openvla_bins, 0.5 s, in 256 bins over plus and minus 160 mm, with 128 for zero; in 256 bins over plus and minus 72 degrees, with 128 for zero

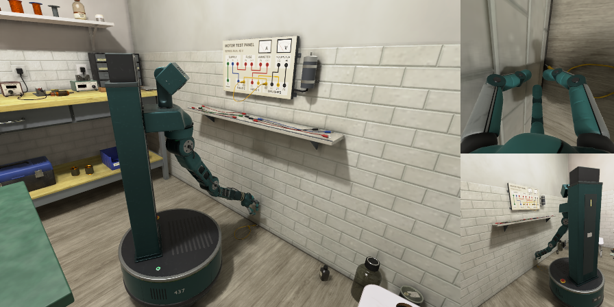R 169 404 1662, 48 75 46, -83 56 -5, 24, tips 0 -21 153, 18 10 152, -18 10 153. Base. Camera 1133, 1 -93 -37

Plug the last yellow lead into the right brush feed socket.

128 135 131 128 128 128 42 128 128 128 128 128 128 128 128 128 128 128 128
